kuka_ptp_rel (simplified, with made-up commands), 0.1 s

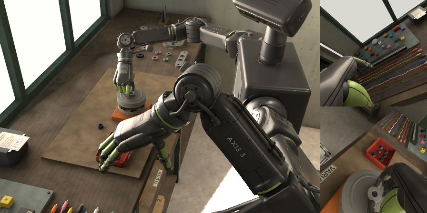R joints 74 53 -79 73 118 -79 -71, 485 -277 109, -13 -1 -99, 4 100 -2, 14, tips 17 27 106, 17 66 108, 7 45 62, -10 43 56, -22 42 51. L joints 33 101 15 106 104 -97 19, 327 440 457, 0 0 -100, -100 0 0, 96, tips 15 12 123, 21 -106 124, 4 -106 125, -13 -107 122, -28 -104 102. Torso joints 398. Base. Camera 227 951 976, 9 -80 -59, -99 -12 1

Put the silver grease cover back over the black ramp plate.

R: GRIP(0.0)
